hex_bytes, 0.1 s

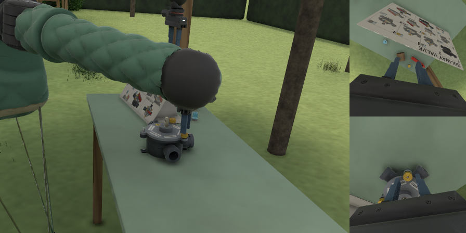R 82 473 1129, 0 100 0, -29 0 -96, 40. L 20 253 1633, 0 100 0, -61 0 79, 43. Base. Camera 596, 3 36 93, 100 -9 0

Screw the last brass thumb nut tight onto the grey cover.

82C8187E4800800800A387DA80C82A7FD8017C79B4800800800
